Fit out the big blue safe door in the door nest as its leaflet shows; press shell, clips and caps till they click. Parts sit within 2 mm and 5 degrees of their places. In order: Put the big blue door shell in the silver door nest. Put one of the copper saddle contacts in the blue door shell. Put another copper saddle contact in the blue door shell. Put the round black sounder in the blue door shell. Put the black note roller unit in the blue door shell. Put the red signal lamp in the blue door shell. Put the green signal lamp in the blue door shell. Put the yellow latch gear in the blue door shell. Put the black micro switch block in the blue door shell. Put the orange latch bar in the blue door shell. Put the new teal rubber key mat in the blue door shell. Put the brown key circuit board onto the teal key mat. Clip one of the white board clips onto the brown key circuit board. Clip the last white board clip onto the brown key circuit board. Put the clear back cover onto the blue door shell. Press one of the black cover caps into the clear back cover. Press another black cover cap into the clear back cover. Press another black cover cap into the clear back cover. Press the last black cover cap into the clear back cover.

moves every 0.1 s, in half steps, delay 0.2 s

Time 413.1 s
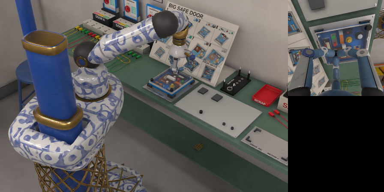C538 R535744619499600499401499488008t500488633i509506633m489506633e516648546

R478518570
R485522543
R492520519
R497514506
hold
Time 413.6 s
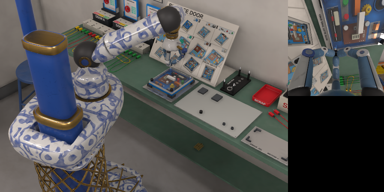C538 R529748637499600499401499488008t500488633i509506633m489506633e520653564

hold
hold
hold
R502502498
R502504498
R502508498
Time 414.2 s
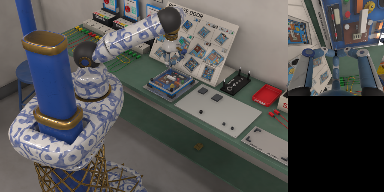C538 R529749637499600500401499488008t500488633i509506633m489506633e521654564

R502510500
R500510500
R500510500
R500510500t500508494i488493491m511493491
hold
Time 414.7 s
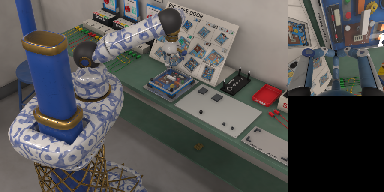C538 R530752637499600500401499488008t500488633i510506633m489506633e521655564

Rt500509494m512493490
Rt500510493i486492489m513492489
Rm514492488
R500506500
R500512500
R500514500
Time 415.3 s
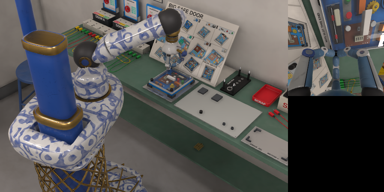C538 R530752637499600500401499488008t500488633i510506633m489506633e521655565

R500514500
R500514500500500500500
R500516500i485491489m513492490
hold
hold
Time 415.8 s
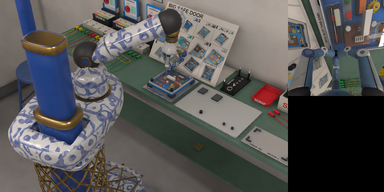C538 R530753637500600500401500488008t500488632i510506632m489507632e521656565

R500502500t500505497i492495495m507496495
Rt500501500i499500500m501500500
Rt500499500i501501500m499501500
R500502500t500498500i502501500m498501500
R500496498t500497500
R503490492t500496500i503502500m497502500
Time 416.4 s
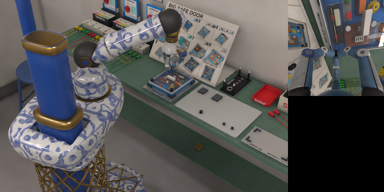C538 R530753637500600500401500488008t500488632i510506633m489507632e521655564

R511486473t500493500i507504500m494503500
R520486452m495503500
R529490427
R535496409
R538498400i501500500
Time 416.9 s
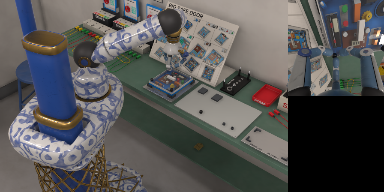C538 R532750632500600500401500488022t500481632i516510632m484509632e520653559

R538498400
R538500398
R538502400
R540500398
R540500398
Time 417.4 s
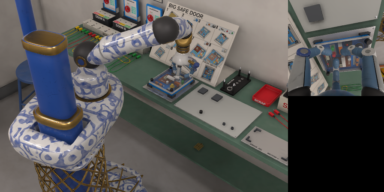C538 R541750607500600501401500488025t500479632i518510633m482510632e516651539

R538500398
R538500400
R540502400498502500500
R537508404
R532520419
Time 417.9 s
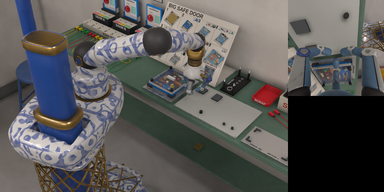C538 R551750580500600501401500488025t500479632i518510633m482510632e508652521

R523532440
R512534469
R503528490
R500514500
hold
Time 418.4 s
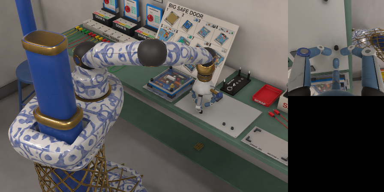C538 R558756562499600500401499489025t500479632i518510633m482510632e505658513

hold
R500510500t500503500i498499500m502499500
R500518500t500505500i496498500m504498500
R498518500
R498512500t500504500i496498500m504497500
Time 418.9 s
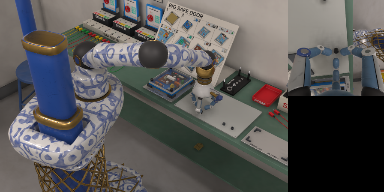C538 R558759562500600500401500489023t500481632i517510633m483510632e506659513

Rt500504500i496497500m504497500
Ri496497500m504497500
Rt500504500i496497500m504498500
Rt500504500i495498500m504498500
Rt500502500i498499500m502499500
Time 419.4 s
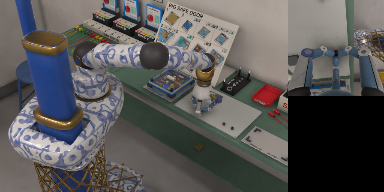C538 R558761562500600500401500489010t500487632i511506633m489506633e506660513

R500500500t500503497i495497496m505497496
R500494500
R500482500
R500460500i494497496m506497496
R499444506
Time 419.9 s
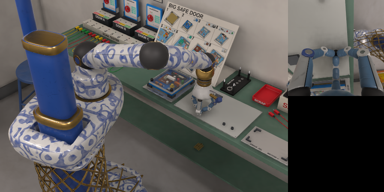C538 R558760562500600500401500489008t500488632i510505633m490506633e506660513

R497434528t500505497i493497495m507496495
R493436558i492496494m508496494
R489458593
R486482617t500506496i491495493m509495493
R485496629t500507495m510494492
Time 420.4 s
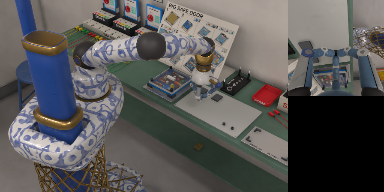C538 R557745570500600500401500489008t500488632i510505633m490506633e504652516

R485500629i490495492m511494492
R484502625t500508495i489494492m511494491
R484502621t500508494i488494491m512493490
R486510601
R491518575502498498500t500509494i487493490m513493489
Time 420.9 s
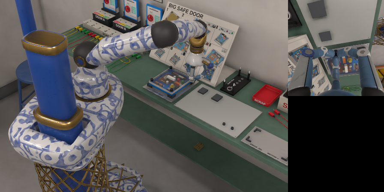C538 R553745603499600499401499489008t500488632i510505633m490506633e515652535

R495522546
R496520520
R497514506
hold
hold
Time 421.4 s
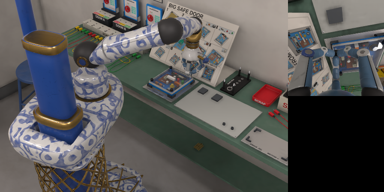C538 R551749617500600500401500488008t500488632i510506633m490506633e521656548

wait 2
R502504500
R502508500
R500510500
R500510500
R500510500
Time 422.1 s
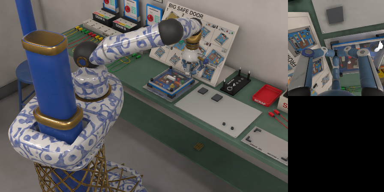C538 R552750617500600500401500488008t500488632i510506633m490506633e521657549

R500508500
hold
R500502500
hold
hold
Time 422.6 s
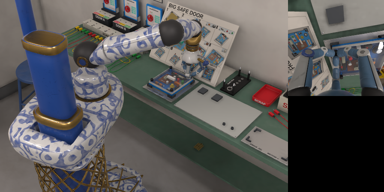C538 R552752617500600500401500488008t500488632i510506633m490506633e521658549

R500506500
R500510500
R500514500
R500514500
R500514500
R500516500
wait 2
R500502500t500505498i493496496m507496496
R500504500498500502500t500500501i499500500m501500500
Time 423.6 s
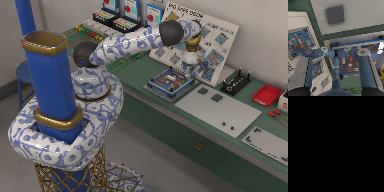C538 R552753617500600500401500488008t500488632i511506632m489506632e522659549

R500504500t500499500i501500500m499500500
Rt500498500i502501500m498501500
R500498500t500497500m497501500
R498488500t500496500i503502500m497502500
R498466496t500491500i508505500m492505500
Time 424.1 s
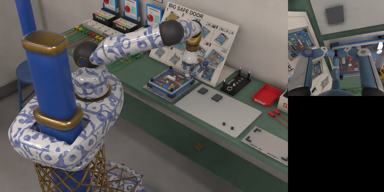C538 R552753617500600499401500488009t500487632i511506632m489506632e522659549

R495448487t500486502i512507501m488507501
R490432469t500484503i515509503m485509503
R481426452t500485507i516510510m484509510
R479426439t500485511i515509512m485508512
R477434435i510506510m490506510
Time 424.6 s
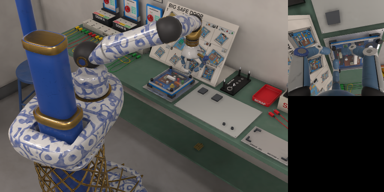C538 R550743614500600499401500488037t500473634i522513633m477513633e518653545

R480450445500502502500
R485464460
R492480479500500502500
Rt500499500
hold
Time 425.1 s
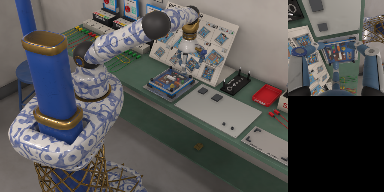C538 R545728600500600500401500489070t500458645i537522645m462522645e508642532

hold
hold
hold
hold
hold
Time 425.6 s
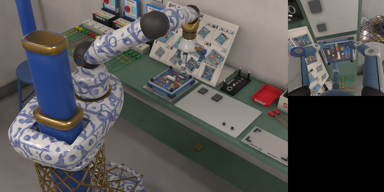C538 R545727599500600500401500488070t500457645i537522646m462522646e507642532

hold
hold
hold
hold
hold
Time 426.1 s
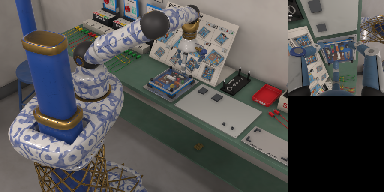C538 R545727599500600500401500488070t500457645i537522646m462522646e507642532

done
